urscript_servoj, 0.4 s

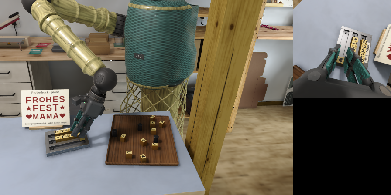R joints 110 12 59 104 -101 -78 -50, 739 46 914, 39 -30 -87, -62 -79 -1, 21. Torso joints 631. Base. Camera 1269 606 1460, -79 -40 -47, -48 88 4
servoj([1.9251, 0.2121, 1.0365, 1.8209, -1.7630, -1.3673, -0.8648])
rq_move(207)
set_torso([0.631])
set_base([0.000, 0.000, 0.0000])

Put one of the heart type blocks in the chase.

servoj([1.9004, 0.2046, 1.0265, 1.8157, -1.7865, -1.3597, -0.8486])
rq_move(255)
set_base([0.000, 0.000, 0.0002])
